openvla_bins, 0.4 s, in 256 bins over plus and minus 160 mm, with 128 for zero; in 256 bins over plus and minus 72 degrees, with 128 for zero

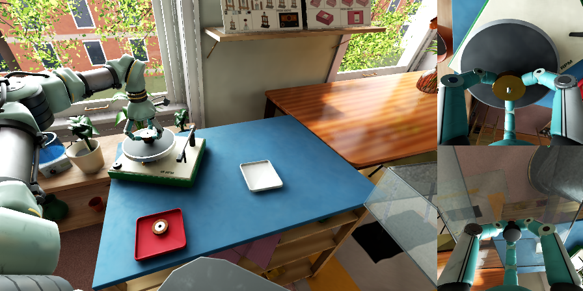R 456 108 236, 0 79 62, -91 -25 32, 15, tips 0 -13 144, 14 10 144, -13 10 145. L -259 -33 713, 0 78 62, 91 26 -33, 45, tips 0 29 132, 27 -16 134, -27 -16 134. Base. Head 24 38. Camera 533, 0 -79 -62

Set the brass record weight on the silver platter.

128 128 128 128 128 128 75 128 128 128 128 128 128 128 128 128 128 130 129 128 128 128 56 128 136 132 140 121 135 115 122 135 128 128 128 128 128
